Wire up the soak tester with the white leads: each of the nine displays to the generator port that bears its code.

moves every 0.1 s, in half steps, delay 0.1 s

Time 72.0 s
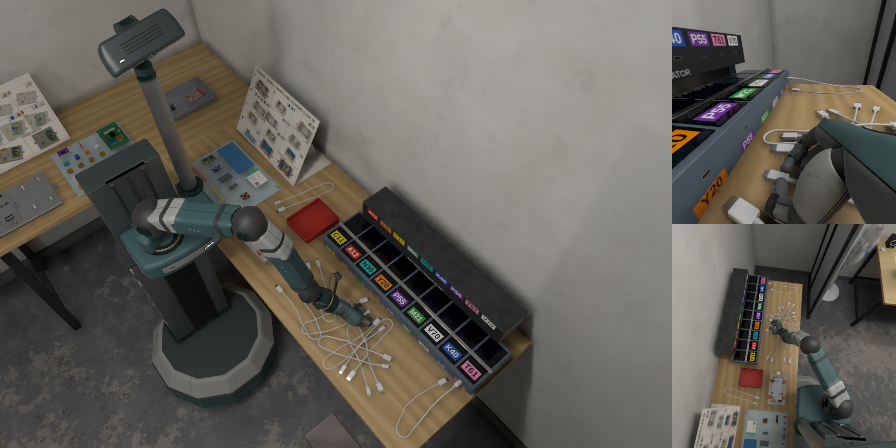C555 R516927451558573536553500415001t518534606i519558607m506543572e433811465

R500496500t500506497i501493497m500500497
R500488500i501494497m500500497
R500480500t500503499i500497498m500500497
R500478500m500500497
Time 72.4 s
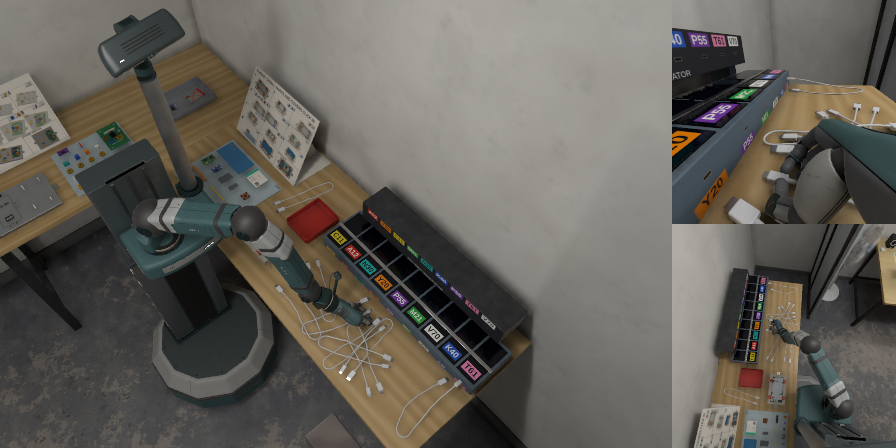C555 R516926451557573536553500415001t518534606i518558608m506543568e432810465

R500484500m500500497
Rm500501498
hold
hold
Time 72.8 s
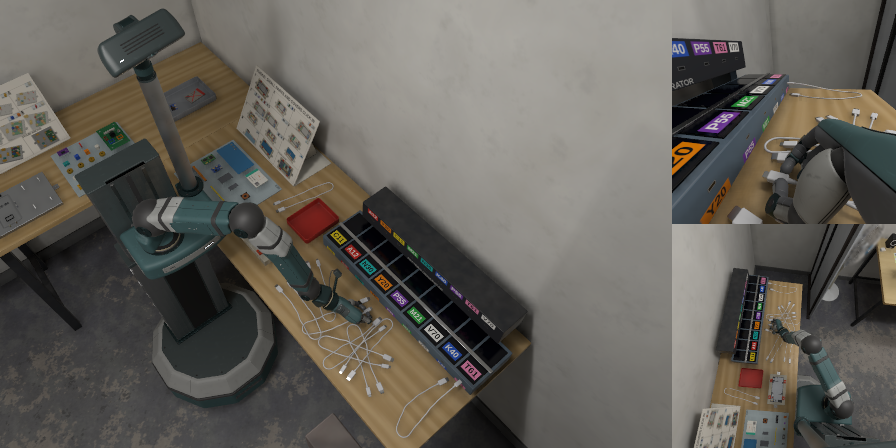C555 R516923451558573536553500415001t518534606i518558608m506544564e432807465

R498494510t500505497i501495497
R496488521502498499500t500506497i501494497m500501499
R498484535502496496500t501507497i502493497
R501484543502494496500
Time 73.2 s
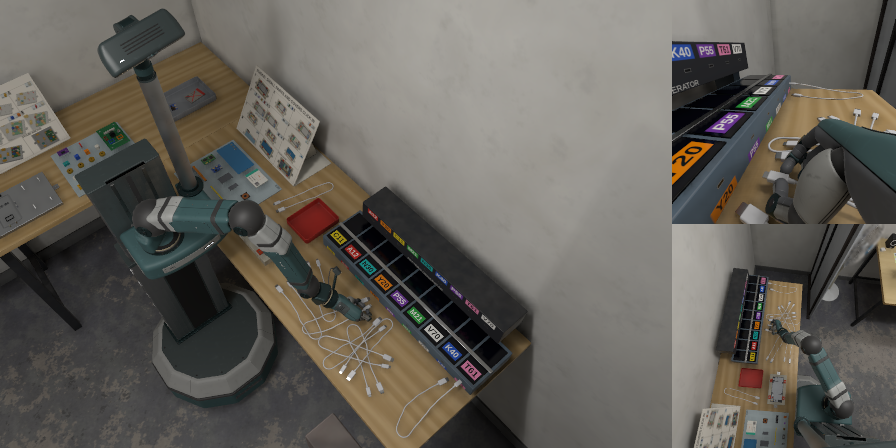C555 R516921453558573537554500416002t517534606i518558608m506545564e431806466

R507488541500494497500i501493496
R509494534502494499500
R509500524
R507502512
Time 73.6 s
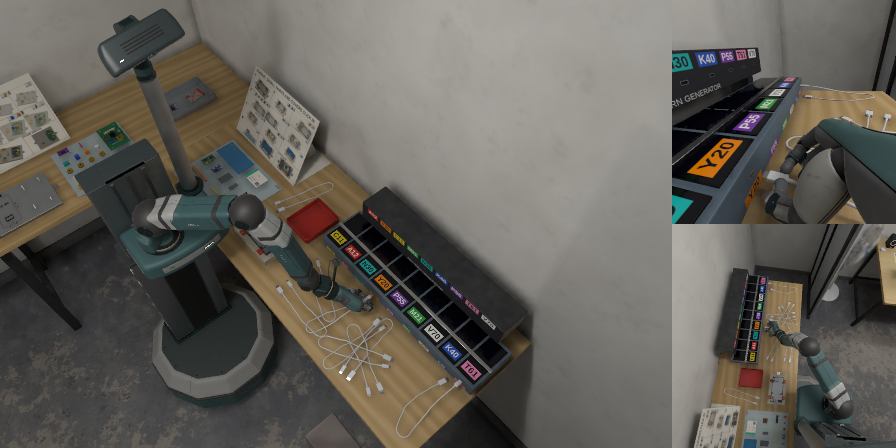C555 R517919461557571540557500418002t518534606i518558608m506545563e432804470

R505502506
hold
hold
hold
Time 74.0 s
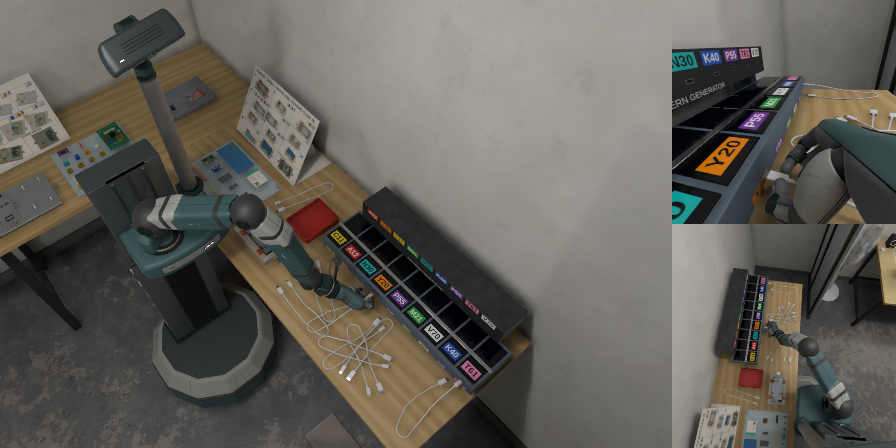C555 R518920462557571540558500418002t518534606i518558608m506545563e432805471

hold
R503498500497498500500t501509496i502492496
R504498502i502491495
R504498502498498501500
R504498502498498501500
R505496503
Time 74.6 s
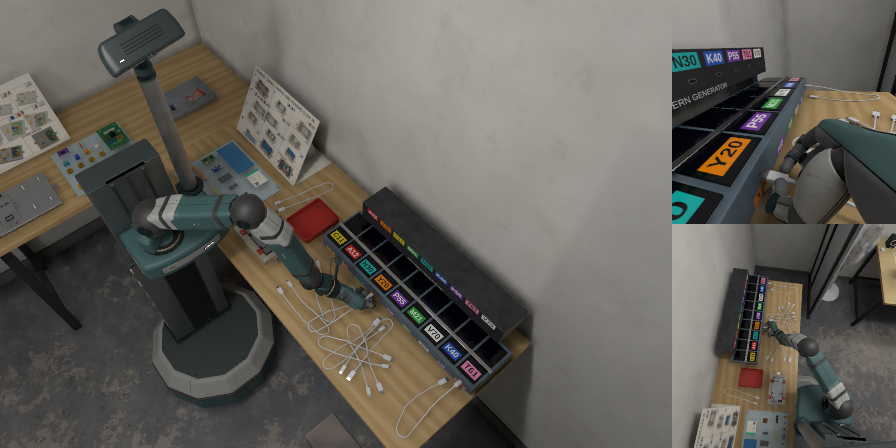C555 R518920463557572540559499419002t518535606i519558608m506545563e432805471

R505498503
R504500502
R504502502t501510495
R503500503t502512494i502489493
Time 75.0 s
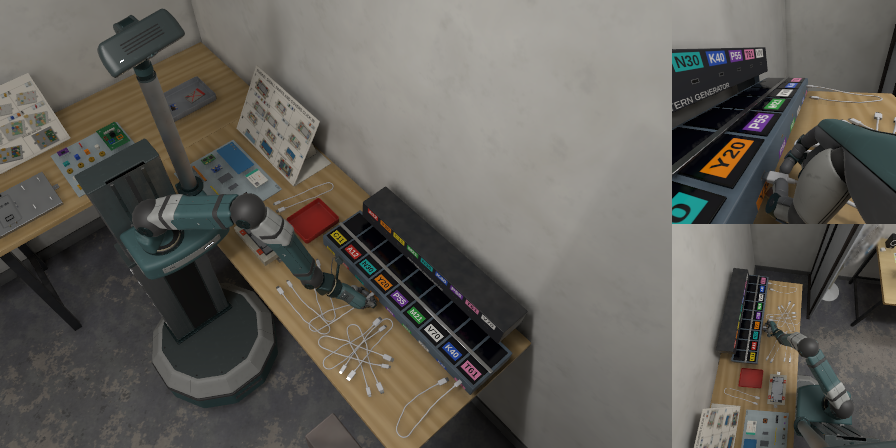C555 R519919463556572540559499419002t518535606i519558608m506545563e432805471

R501496504t502513493i502487492
Rt502515492i502485491
R504500502t502517490i501484489
R504502502t503518489i502482488
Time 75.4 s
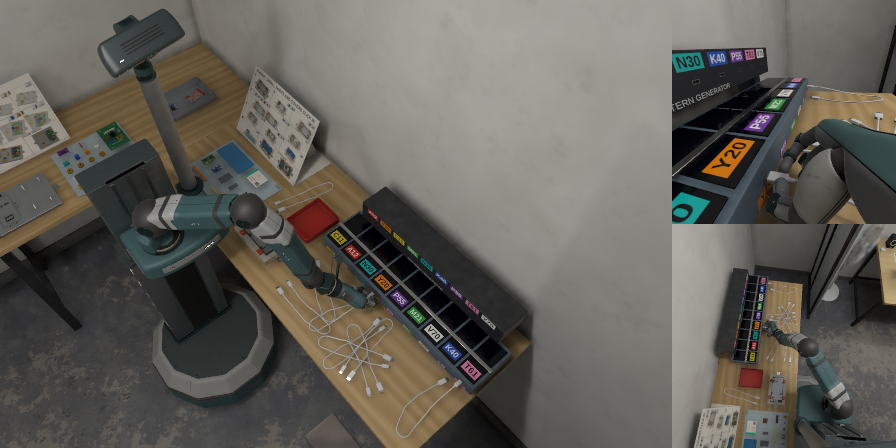C555 R519919463556572540559499419001t517535606i520558608m506545563e432805471

hold
hold
R504500502503502503500
R505500503507502505500
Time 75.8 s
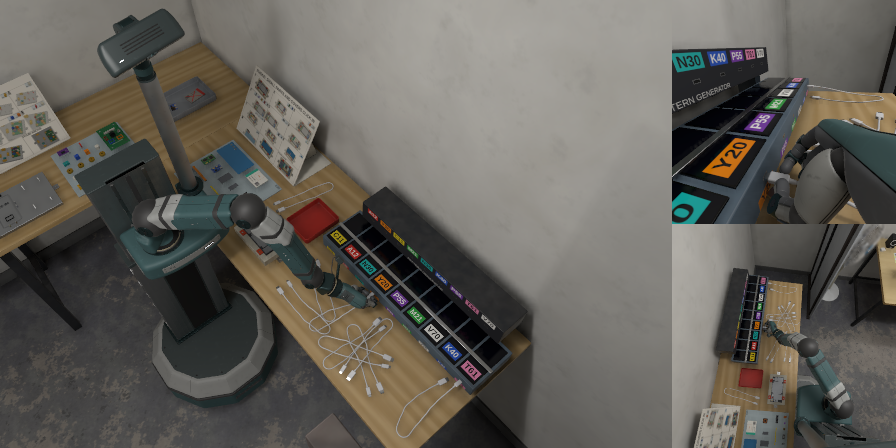C555 R520919463556572541559499419001t516535606i519558608m506545563e432805471

R507498505507502505500
R509498505505502503500
hold
hold
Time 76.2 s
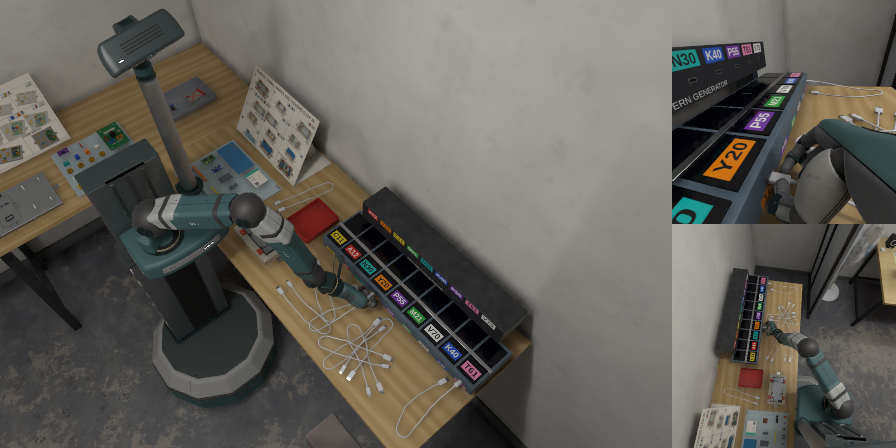C555 R520919464555572542558504418001t516535606i519558608m506545563e432804472

hold
R501500502
hold
hold
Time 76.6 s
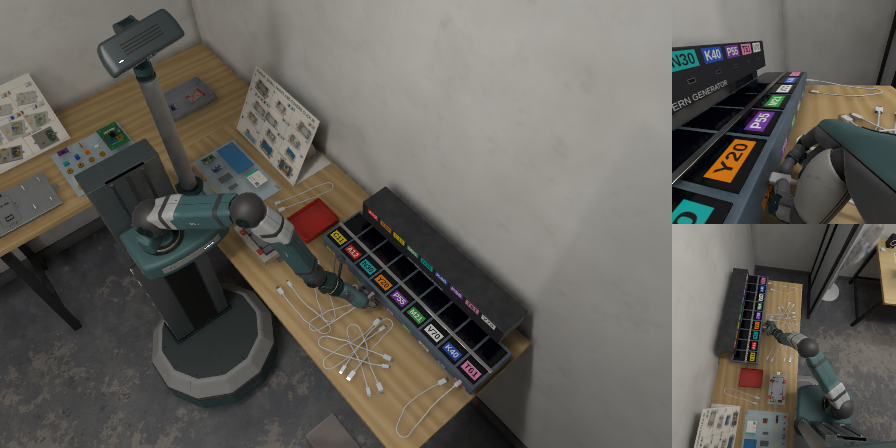C555 R520919464555572542557505418001t516535606i519558609m506545563e432804472

hold
R500500500500500500500
hold
hold
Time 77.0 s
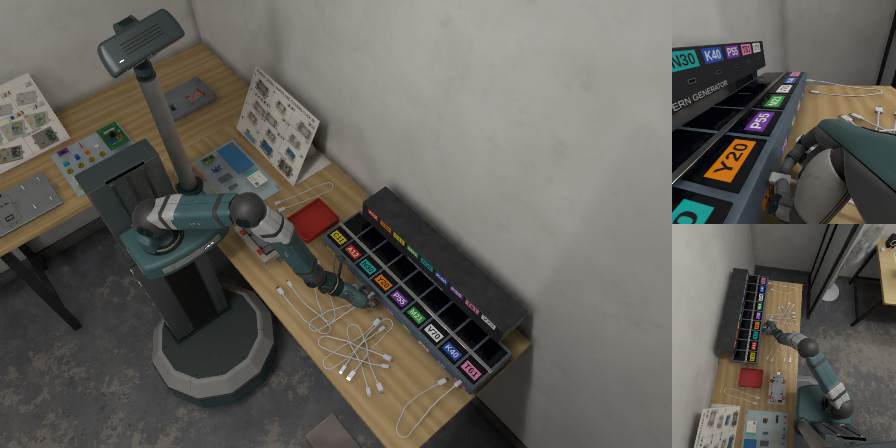C555 R520919464555572542557505418001t516535606i519558609m506545563e432804472

hold
R500500500
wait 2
Rt506518489i504482487
Rt505515492i503485490
Rt502506497i501494497
Rt500499500i501501500
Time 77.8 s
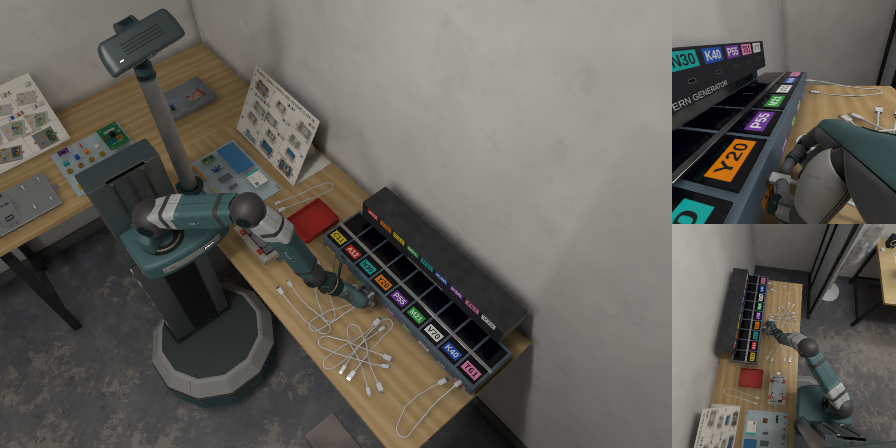C555 R520919464555572542557505418001t516535606i518558609m506545563e432804472

Rt499497501i500503500
Rt500494501i500505500
Rt500494500i499507500m500499504
Rt501497499i499505499m500498507
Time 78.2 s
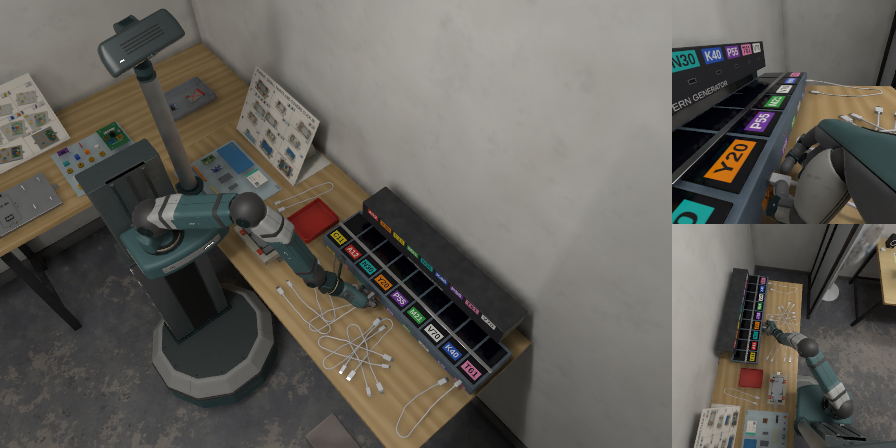C555 R520919464555572542557504418005t516532607i519561609m506545563e432804472

Ri499502499m500498508
Rt501500500m500500506
R500502500m500500504
R499504498
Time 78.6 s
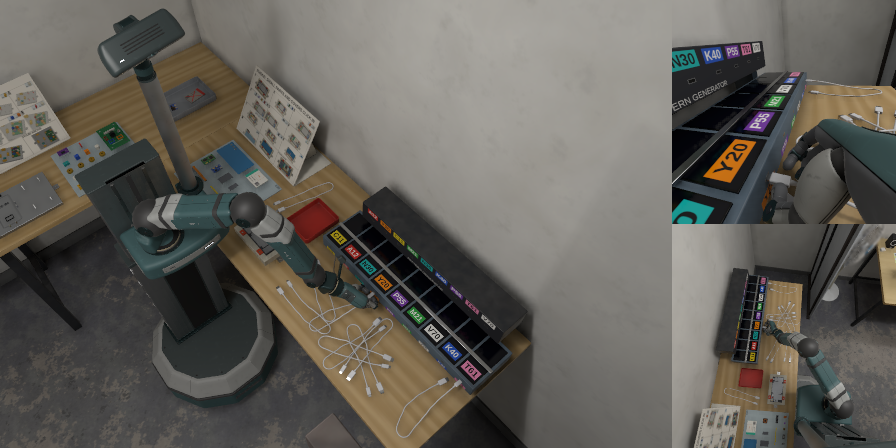C555 R520919464555572542557505418010t517529606i517565608m506543571e432804472

R495506494500502500500m500500502
R488508489
R487506490500502500500
R491504492
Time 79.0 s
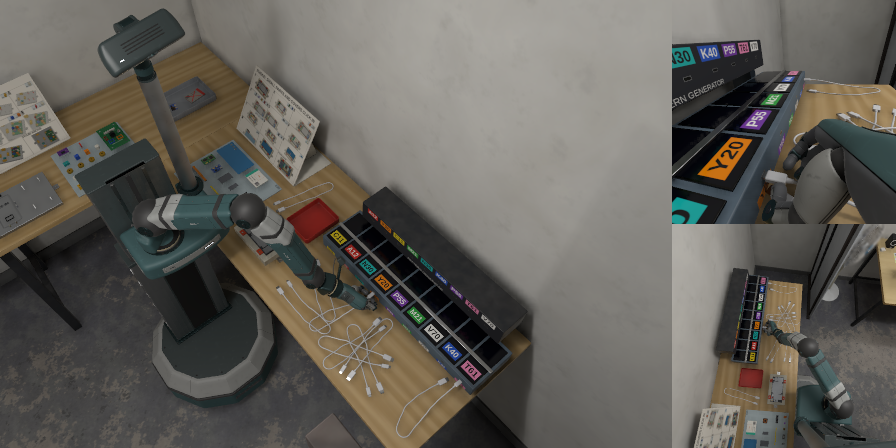C555 R519920463555572542557505418010t517529606i517565608m506543574e432805471

R496502495
hold
hold
hold
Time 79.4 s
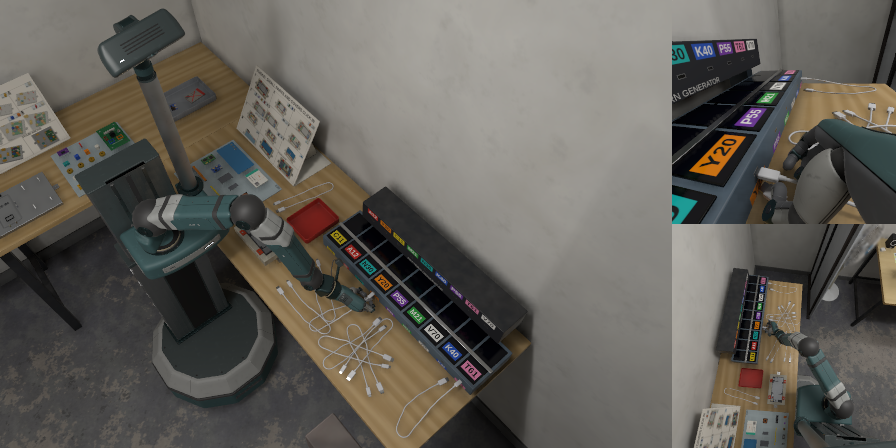C555 R518921462555572541556504417010t517529606i517565608m506543574e432805470

R499498498t501505500i501495500
R500496497
Rt500504500i500495500
R499498498t500502500i500495500
Rt500496500i501495500
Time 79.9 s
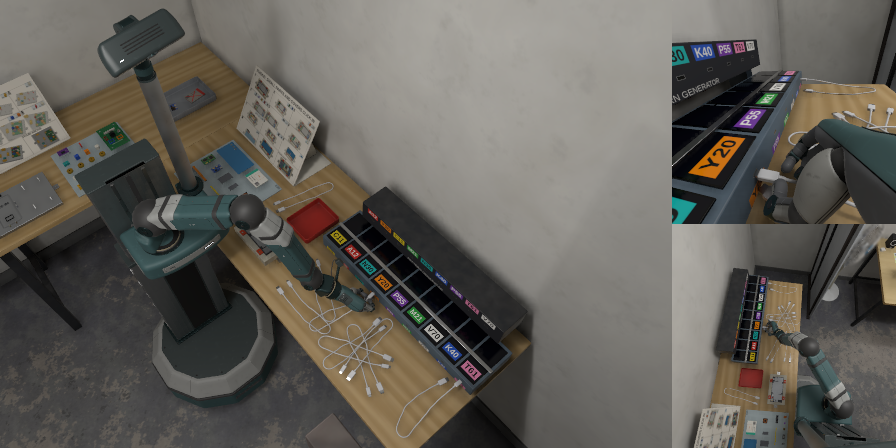C555 R518921461555572541556504417003t518534606i518560608m506543574e432805470

Rt500496500i501495500
Ri501495500
Ri500495500
Rt500503499i500498499
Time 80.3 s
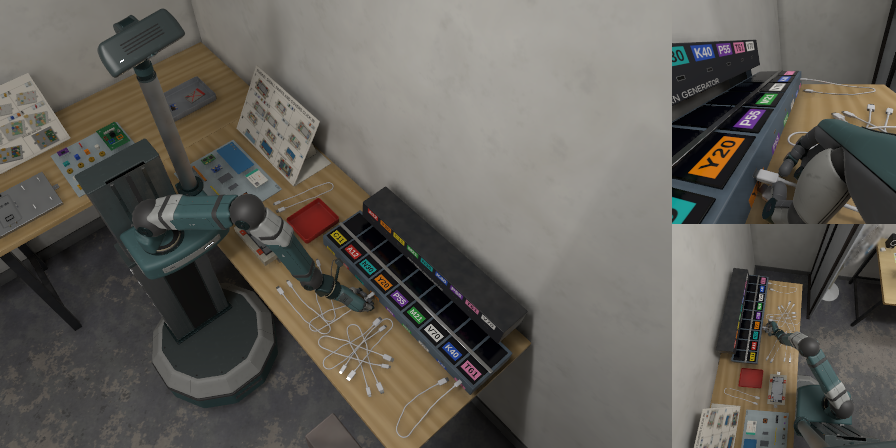C555 R518920461555572541556504417003t518530606i519554608m506543574e432804470

Rt501510496i501493495m500500497
Rt502516493i503488491
Rt502517491i504485489m500500497
Rt502517490i504483487m500500497
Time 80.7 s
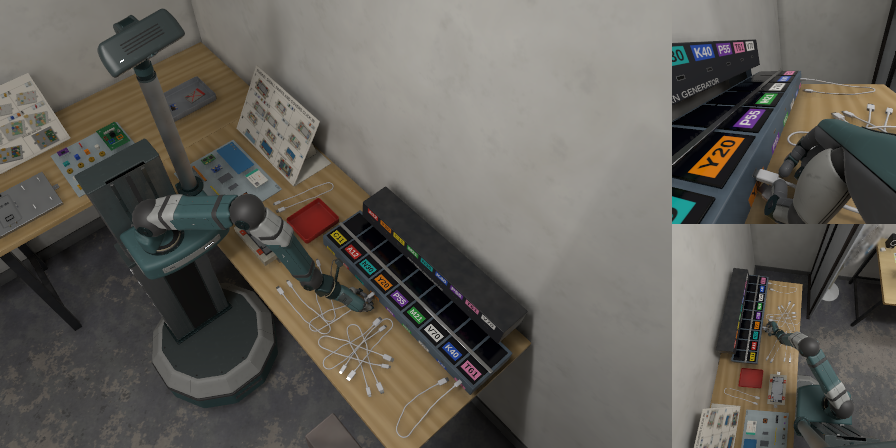C555 R517920461555572541556504417001t518533607i519554609m506543572e432805470

Rt502518489m500500497
Rm500500497
Rm500500497
R502500499500500500500m500500497
hold
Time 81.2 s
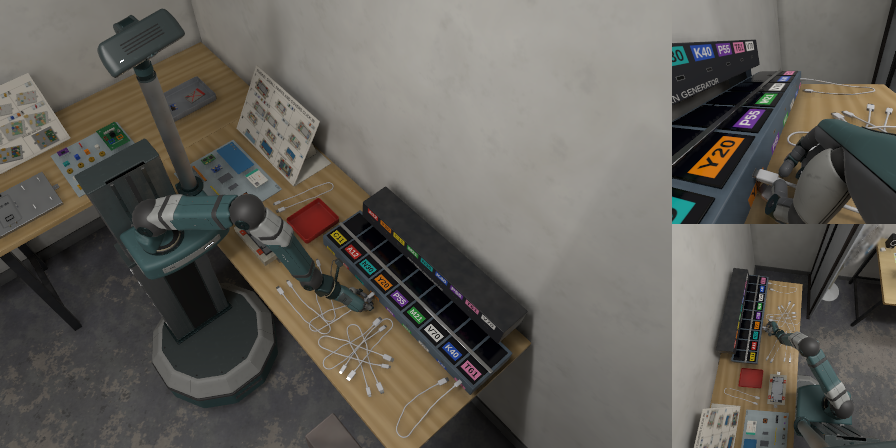C555 R517920461555572541556504417001t517533607i519554609m507544568e432804470

R501500502m500500497
R504498505
R507496505
R511496507m500501498
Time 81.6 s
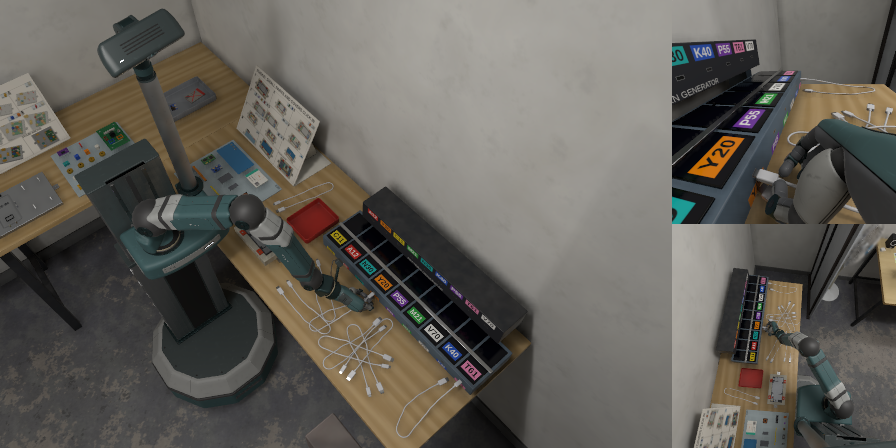C555 R517920461555572541556505417001t517533607i519554608m507544564e432804470

R513496510500498500500
R513498513
R514498511499498498500
R512500508
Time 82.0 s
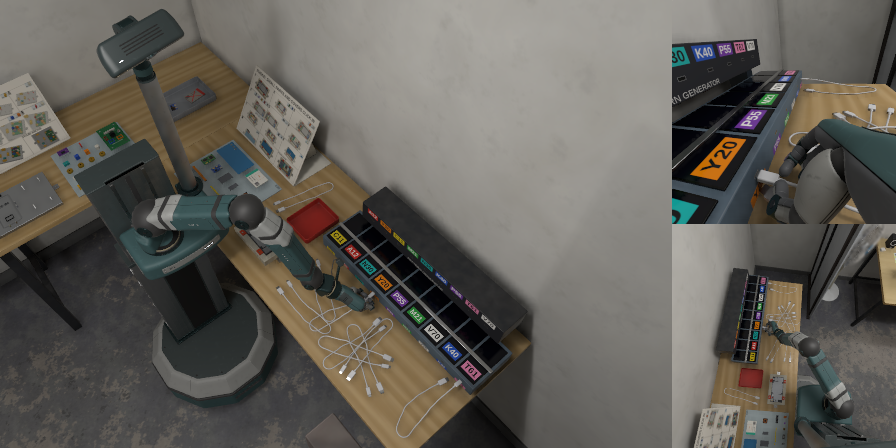C555 R518920462555572542556505417001t516534607i519555608m507545562e432804471

hold
hold
R507500505t503515491i503484490
R505500503t501507496i501493496
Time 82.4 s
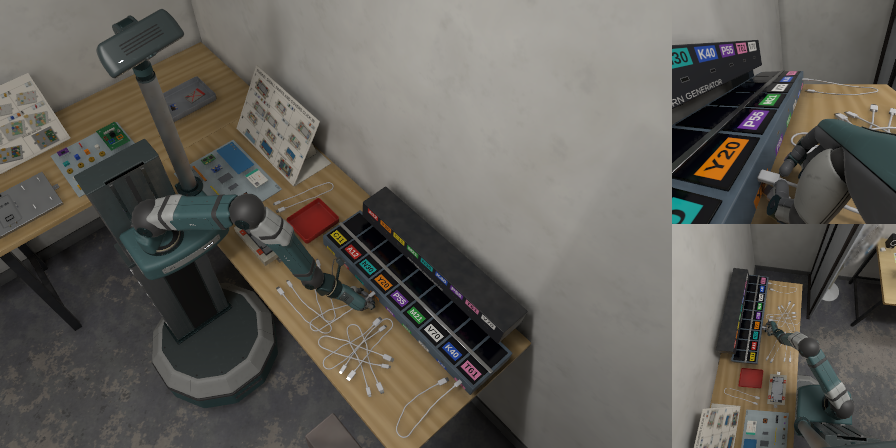C555 R519920462555572542556505418001t516534607i519555608m507545562e432805471

R503500500500500500500t500499500i500501500
R500500500t500497500i500503500
R499500498t500494500i499504500
R499500498500500500500t501493500i499510500m500499504
